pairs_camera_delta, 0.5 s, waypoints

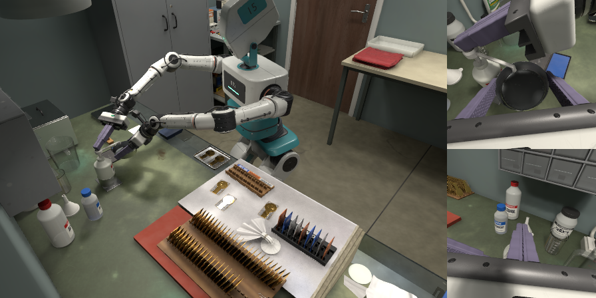R -536 -11 1299, -34 81 -47, -93 -20 32, 0. L -457 0 1401, -73 44 53, 21 -59 78, 104. Base. Camera 942, -3 -80 -60

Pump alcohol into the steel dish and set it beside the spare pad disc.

R: position x=+1 y=+17 z=+16 rotation rx=+0.4 ry=+0.2 rz=-0.1 grip=+5 | L: position x=+0 y=+0 z=+0 grip=-10 | base forward=+0 left=+0 turn_left=+0.0
